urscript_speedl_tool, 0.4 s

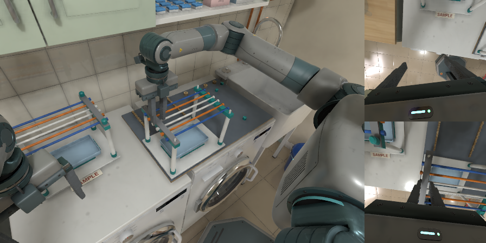R -53 499 522, 0 100 0, 79 0 61, 28. L -253 472 162, 0 100 0, 58 0 82, 128. Base. Camera 736, 5 70 71, 100 -7 0

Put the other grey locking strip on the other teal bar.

speedl(in_tool([0.081, 0.153, -0.025, 0.02, 0.32, -0.02]), a=5) # right
rq_move(199) # right
speedl(in_tool([0.000, 0.000, 0.000, 0.00, 0.00, 0.00]), a=5) # left
rq_move(0) # left
set_base([0.000, 0.000, 0.000])
